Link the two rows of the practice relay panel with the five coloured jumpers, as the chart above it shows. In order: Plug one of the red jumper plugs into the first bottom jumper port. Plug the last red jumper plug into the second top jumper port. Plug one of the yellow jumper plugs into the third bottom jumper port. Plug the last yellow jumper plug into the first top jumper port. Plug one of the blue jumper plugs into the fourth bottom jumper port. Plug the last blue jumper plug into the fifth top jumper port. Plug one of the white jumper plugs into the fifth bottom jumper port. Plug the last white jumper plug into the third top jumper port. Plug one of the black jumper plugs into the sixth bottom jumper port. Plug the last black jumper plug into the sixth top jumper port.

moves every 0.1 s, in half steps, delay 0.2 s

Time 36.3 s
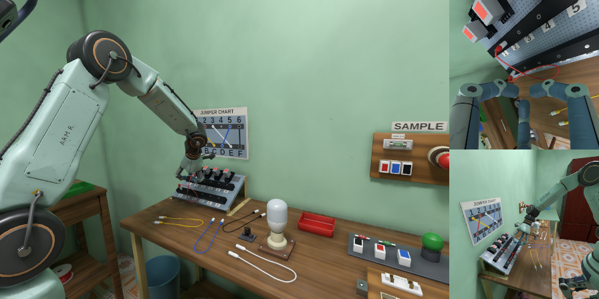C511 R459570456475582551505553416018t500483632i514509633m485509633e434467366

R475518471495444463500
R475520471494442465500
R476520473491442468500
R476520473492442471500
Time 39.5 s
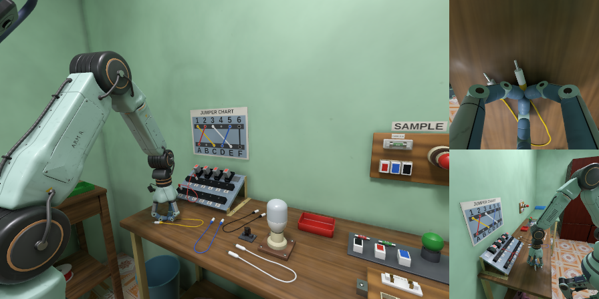C511 R441603432500600500589500546002t500492633i508505634m492505634e428473379

Rt500501499m507496498
Rt500505496i492495494m508495494
Rt500513489i481489483m517490483
Rt500519483i473485472m524486472
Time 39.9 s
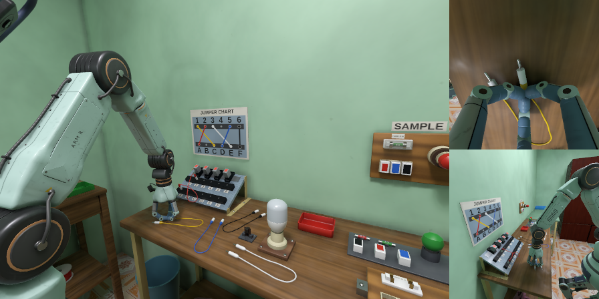C511 R441603432500600500589500546000t500494633i509504635m495503635e428473379

R499500501t500521481i472484468m525485469
R500494500i472484469
R501486501501510501500t500518484i474485473m523486473
R501482501504522504500t500515488i478487479m520488479
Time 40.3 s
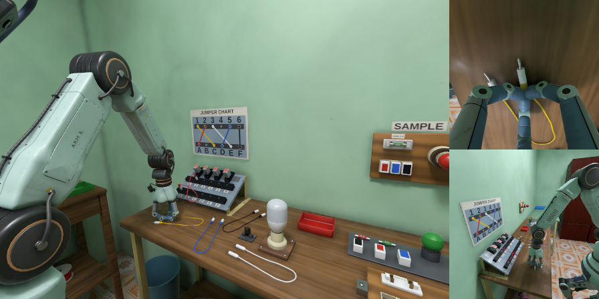C511 R441603432500600500589500546000t500495633i507504634m495504634e428473379

R503478506506534508500t500511491i483490485m515491485
R505472507508548512500t500510493i484491487m514492487
R508468510508558515500
R508470512508560518500t500511492i483490486m515491486
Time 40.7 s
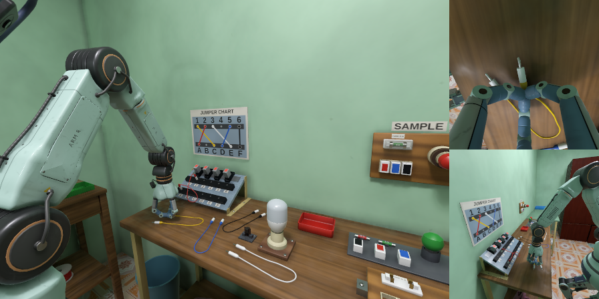C511 R441599433496600504596503527000t500494633i507504634m495503634e428470375

R509470517507562520500t500512491i482490485m516491485
R511472518505562521500t500514489i480488481m518489482
R511472521503562524500t500516487i477487478m521488478
R512474522501562525500t500518485i475486474m523487475
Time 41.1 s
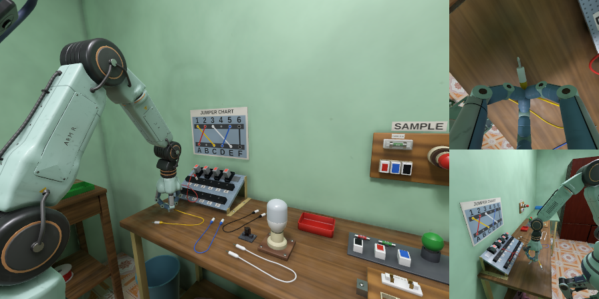C511 R442592437487598513597516481000t500494633i507504634m495503634e430468371

R512476522500560524500t500519483i473485471m525486472
R511476524498560526500t500520481i472484468m526485469
R512478525497560527500
R514480526497558530500
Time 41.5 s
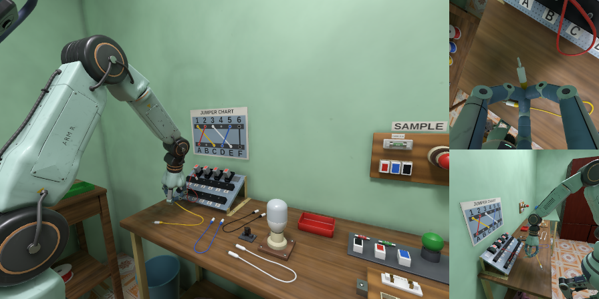C511 R445586442477595522573532439000t500495633i507504634m495504634e432468370

R514482526494558533500
R514484526492558533500
R514488529492556533500
R516488530492554536500
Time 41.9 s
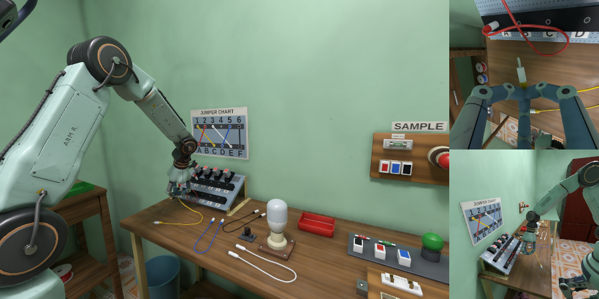C511 R447581448468589531530541414000t500495633i507504634m495504634e435470371

R516492530490554537500
R516496530488552537500
R514502526486548536500
R512506522486546536500
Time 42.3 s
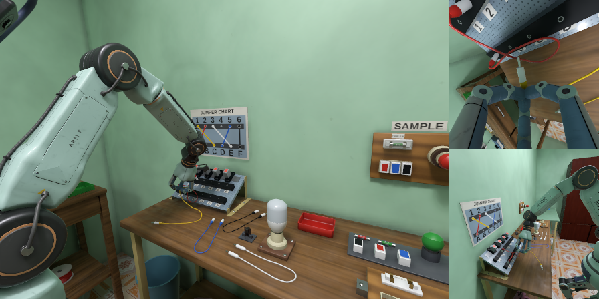C511 R450579455459582540481535408000t500495633i507504634m495504634e439474374

R508510515489538530500
R506510508493526523500t500520482i473484470m525485470
R502508504496516513500t500517486i476486476m522487476
Rt500513489i480489482m518489482
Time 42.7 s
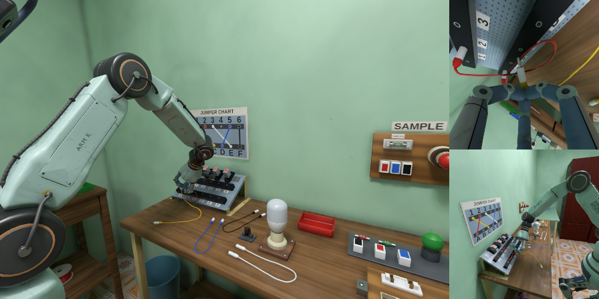C511 R453580460453576546447517417000t500495633i507504634m495504634e443477377

R500500500t500510492i484491487m514491487
R500500500500500500500
hold
R504498504i484491486
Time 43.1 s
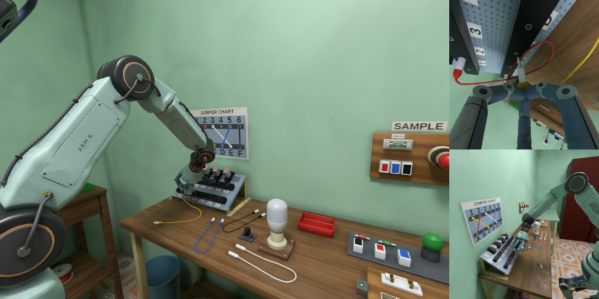C511 R453581460453574547442514420000t500494633i507504634m495504634e443478377

R510494509
R512496514
R511500515
R503504508
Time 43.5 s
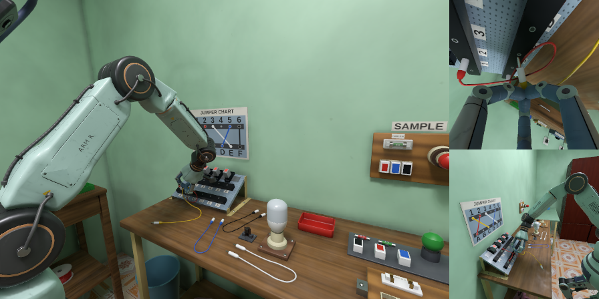C511 R454580462453574547442514420000t500494633i507504634m495504634e444479378

R494506500
R491506495
R491506492
R494504492
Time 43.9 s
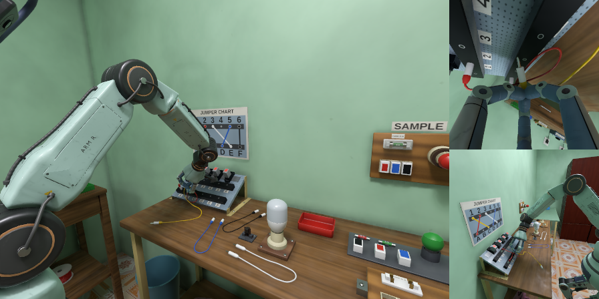C511 R454581463453574547442514420000t500494633i507504634m495504634e444479379

hold
hold
hold
hold
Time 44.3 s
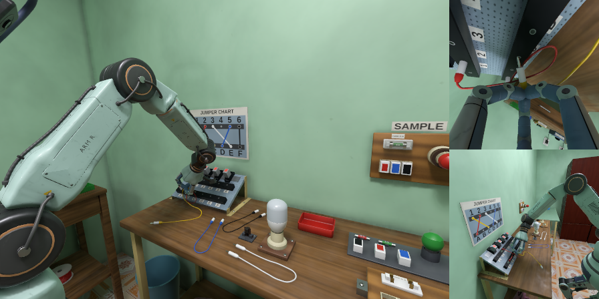C511 R453582461453574547442514420000t500494633i507504634m495504634e444479379

hold
hold
hold
hold
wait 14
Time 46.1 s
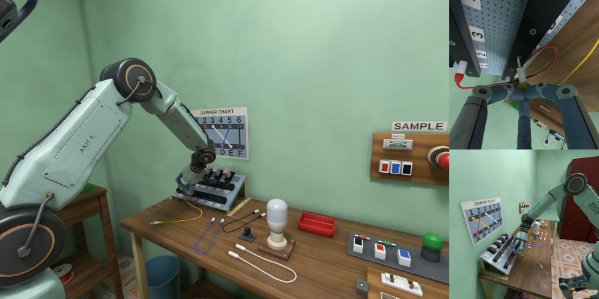C511 R453582461453574547442514420000t500494633i507504634m495504634e444479379

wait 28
R497502500
R496504499
R494504500
R496504502
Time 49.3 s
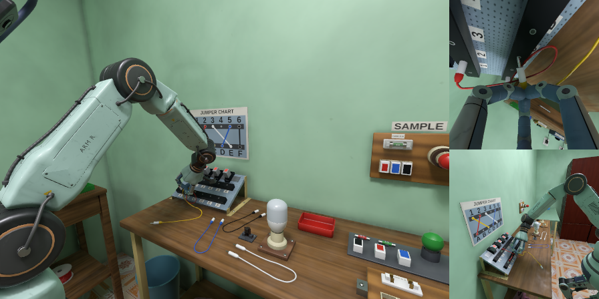C511 R453582461453574547442514420000t500494633i507504634m495504634e444479379

R496506504
R495506506
R495506506
R496506504
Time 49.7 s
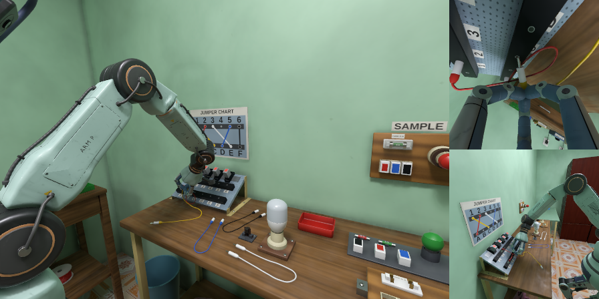C511 R452583462453574547442514420000t500494633i507504634m495504634e444479379

R499506504
R503504503
R506498500
R508492500
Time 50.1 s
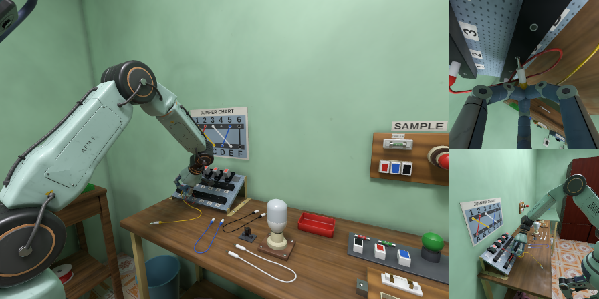C511 R451584463453574547442514420000t500494633i507504634m495504634e444480380

R511486502
R514484505
R519484506t500513490i481489483m517490484
R522486506t500515488i479488480m519489480
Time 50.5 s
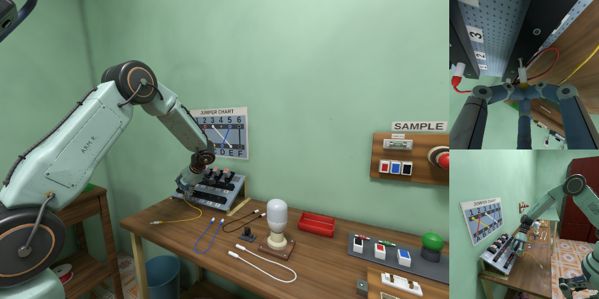C511 R453582463453574547442514420000t500494633i507504634m495504634e444480380

R524490506t500516486i477487477m521487477
R521494503t500518484i475486473m523486474
R515500498t500520482i473485470m525485471
R508504491t500520481i472484468m526485469
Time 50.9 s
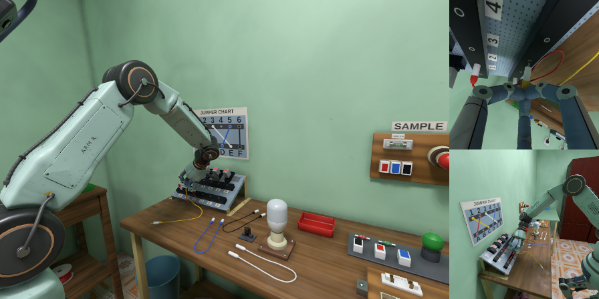C511 R458579464453574547442514420000t500495633i507504634m495504634e446480379

R502508489
R498510490
hold
hold
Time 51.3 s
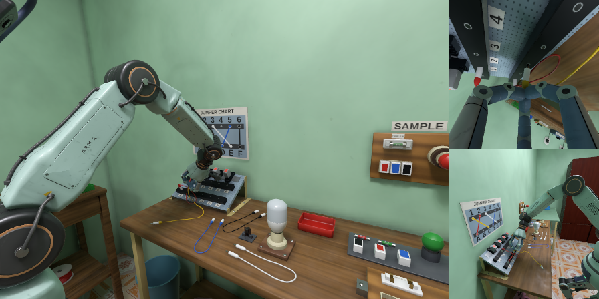C511 R459579462453574547442514420000t500495633i507504634m495504634e446480379

R500502500
hold
hold
hold
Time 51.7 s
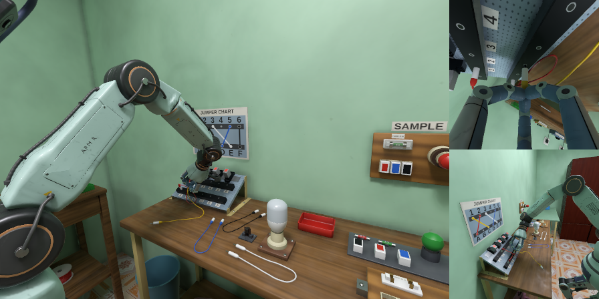C511 R459580462453574547442514420000t500495633i507504634m495504634e446480379

hold
hold
hold
R500506503
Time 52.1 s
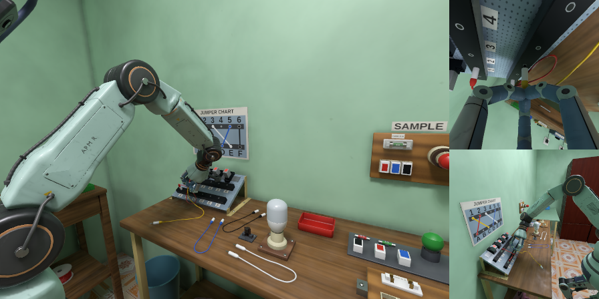C511 R459580462453574547442514420000t500495633i507504634m495504634e446480379

R503510506
R505514507
R506518508i473484469
R506522511
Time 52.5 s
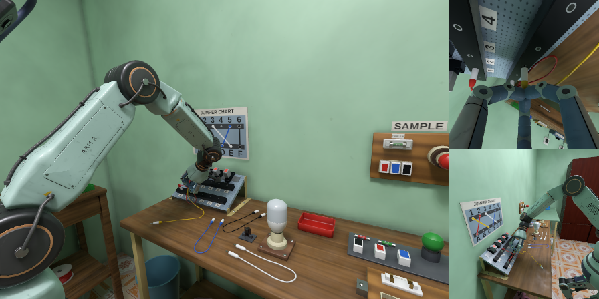C511 R459581462453574547442514420000t500495633i507504634m495504634e447481379

R505522513
R508530515
R509534517m526484470
R506534517t500519483i473483471m526483471
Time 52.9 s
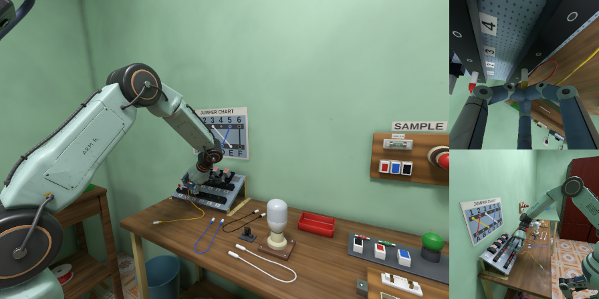C511 R459582463453574547442514420000t500496632i507505633m495505633e447482380

hold
R503524511
R502516507
R499508504
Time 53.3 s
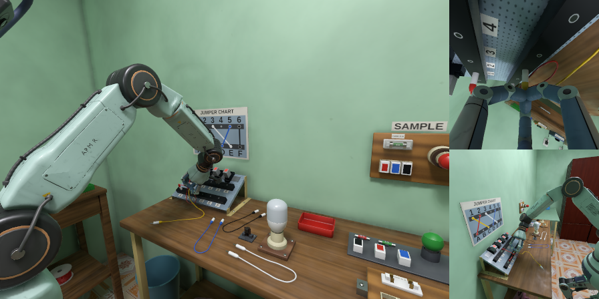C511 R460582463453575547442515420000t500496631i507506633m495505632e447482380

R499502501
R497498500
R496496499i473483470
R497496500
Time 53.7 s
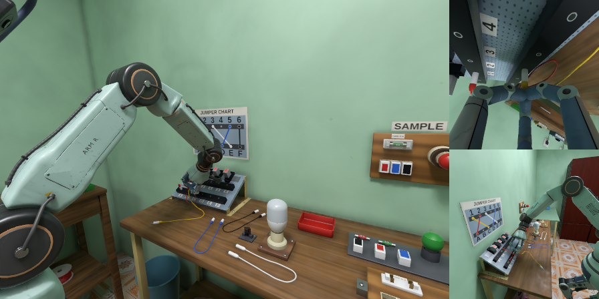C511 R460582463453575547442514420000t500496632i507505634m495505633e447481380

hold
R499498499
hold
Rm525484470
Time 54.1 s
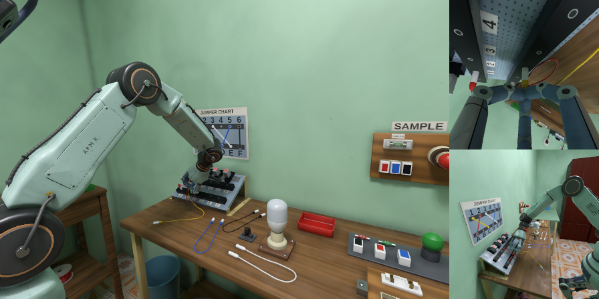C511 R459581463453575547442514420000t500495633i507505634m495504634e447481379

Rt500514487i479487478m519488478
Rt500501495i493495491m505496491
Rt500492499i504502498m494502498
Rt500491500i505503499m492504499
Rt500491502i505505500m492505501
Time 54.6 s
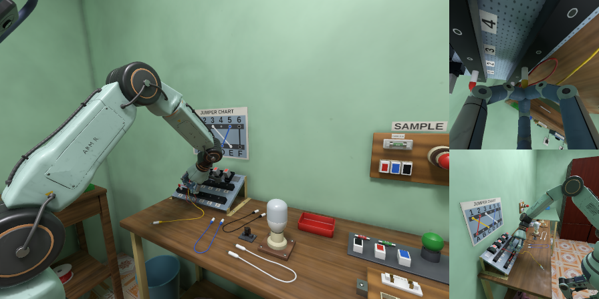C511 R459581463453574547442514420000t500492631i508503632m494503632e447481379

Rt500496501i505504500m496503501
hold
Rt500498500i503502500m498501500
R503496497
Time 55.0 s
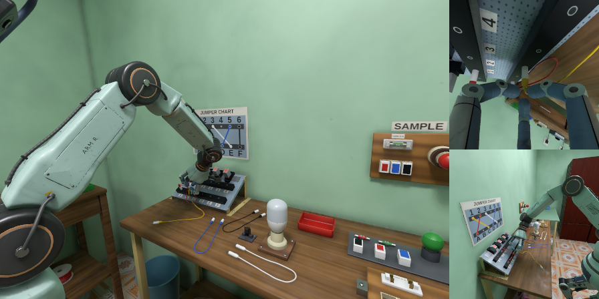C511 R459581462453574547442514420015t500485633i514508632m487508632e446481379

R505492494i500500501
R511488485
R516486474
R521480459
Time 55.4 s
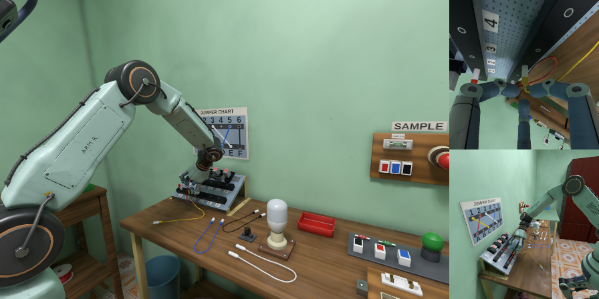C511 R460579461453574547442514420018t500483633i515509633m485508632e446480378

R523474454500498500500
R518478460501490493500
R507486469505482486500
R499494472510472477500
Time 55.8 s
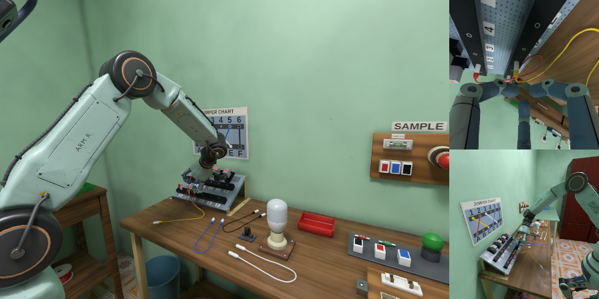C511 R465574452453575546445516418018t500483633i515508633m485508632e446476372

R492496473514462470500
R486500474514454467500
R482502475514450464500
R481504477514450464500
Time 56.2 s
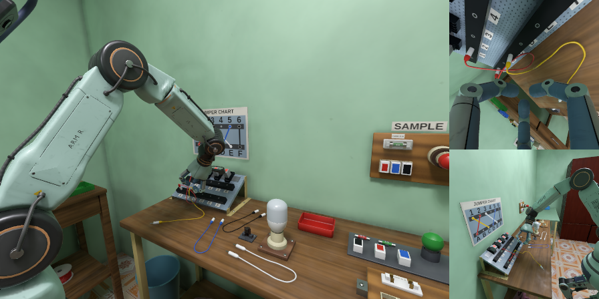C511 R463574446457580542474533409018t500483633i515508633m485508632e442472369

R479504478513450465500
R478506480511448467500
R478508480510448468500
R478508483509446470500
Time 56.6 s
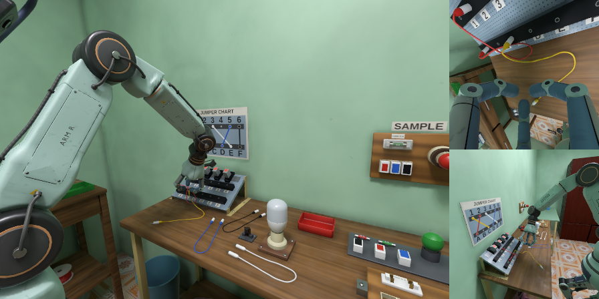C511 R459575440465587535520544412018t500483633i515508633m485508632e437468365

R478510483509446470500
R477510484507446471500
R475510483506444473500
R477512484504442474500
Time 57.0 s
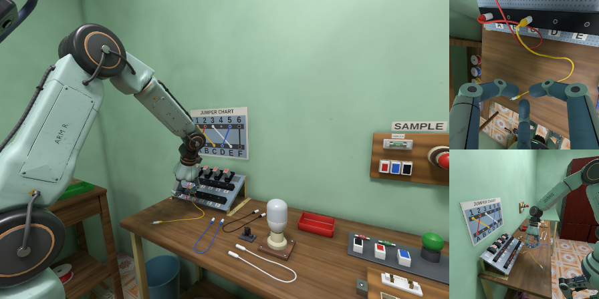C511 R453578436473592527567538436018t500483633i515508633m485508632e433466363

R477514484503442473500
R475514486502444474500
R475514486502442477500
R477514487500440479500
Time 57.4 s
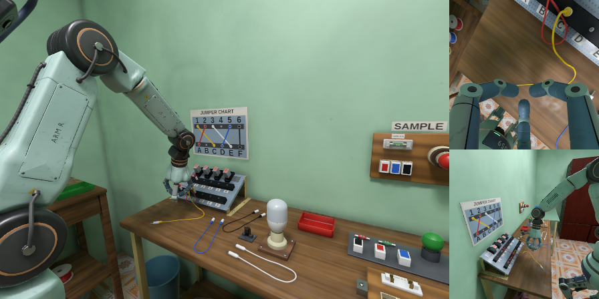C511 R449580432480596520591525468018t500483633i515508633m485508632e429464362

R477516487499440480500
R477516487498442482500
R477518487496440480500
R478520488495440482500
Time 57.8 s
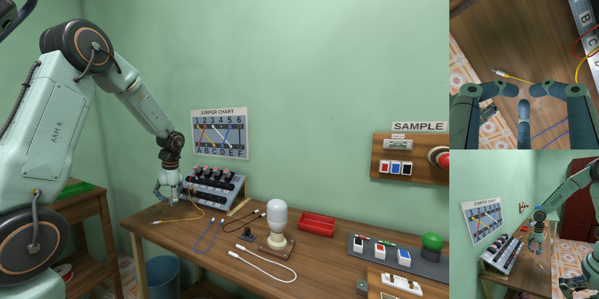C511 R444584429488598513599511513018t500483633i515508633m485508632e427464362

R478520491494442486500
R481522491492444488500
R484524494492448488500
R490522496495458490500
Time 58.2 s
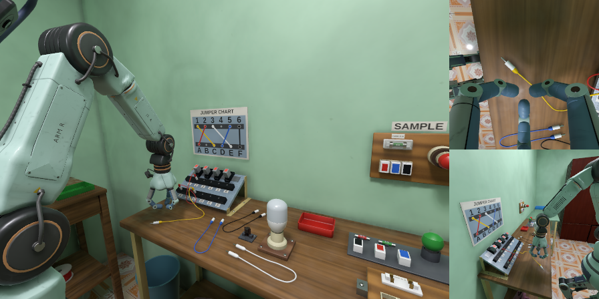C511 R440589426496600504584501555018t500483633i515508633m485508632e425464365

R494518497495470493500
R499508499497486497500
R500502500
hold
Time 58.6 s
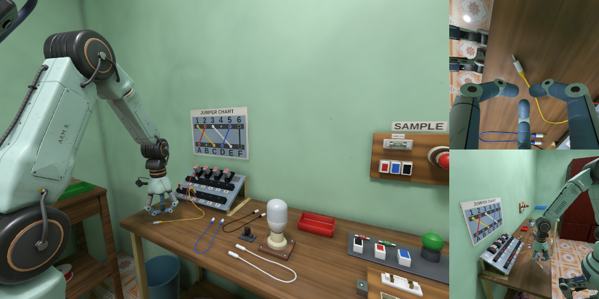C511 R439592426500600500568499573018t500483633i515508633m485508632e425466368

R500500500500500500500
R500504500
R499518499
R500532497500502500500
R501538499
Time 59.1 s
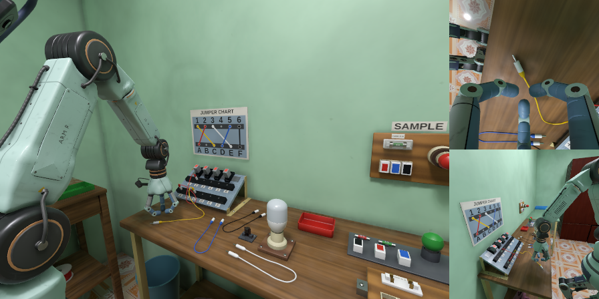C511 R439594426500600500568500573018t500483633i515508633m485508632e425466369

R500538500
R500532500
R500522500t500505500i495497500m504498500
R500512500
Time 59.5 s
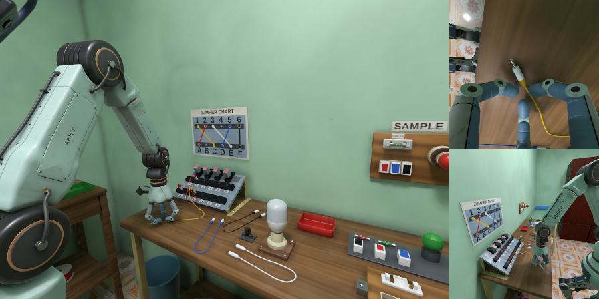C511 R439602425500600500569500572018t500483633i515508633m485508632e427470374

Rt500505500m504498500
Rt500505500i495497499m504497500
R500500500t500505500i495497499m504497500
Rt500505500m504497500
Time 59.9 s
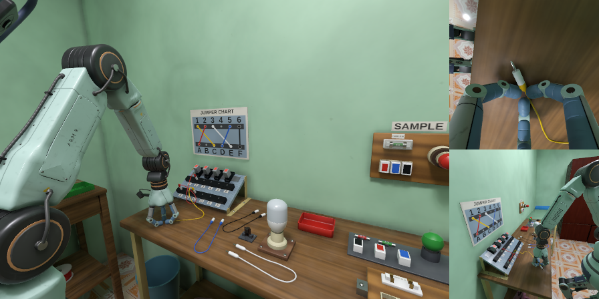C511 R439603425500600500569499572008t500488633i510506633m489506633e427470375

Rt500505499i495497499m505498499
Rt500506500i494496499m505498500
Rt500506499m505497499
Rt500506499i498499498m505497499
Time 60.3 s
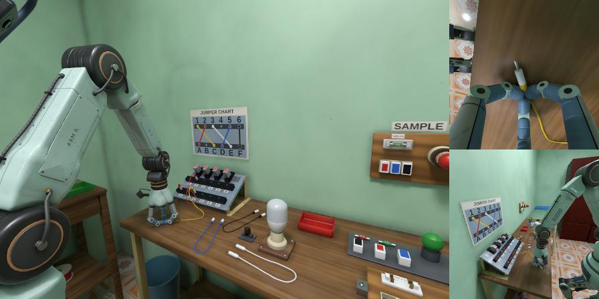C511 R439603426500600501569499572001t500493633i508505635m493504633e427470375

Rt500506498m504498498
Rt500510493i486492489m512493490
Rt500516485i477486478m521488478
Rt500521479i471482467m527484468
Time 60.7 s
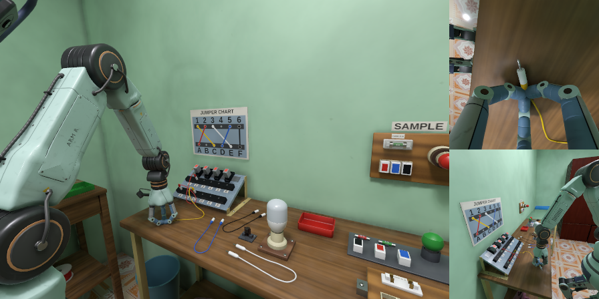C511 R439603425500600501569499572000t500496634i508506635m494504635e427470375

R501492501i472482468
R500478503500502500500t500519482i474483471m525485471
R502466507500508494500t500516486i478485478m521487478
R502456515498514487500t500512490i482488484m517489484
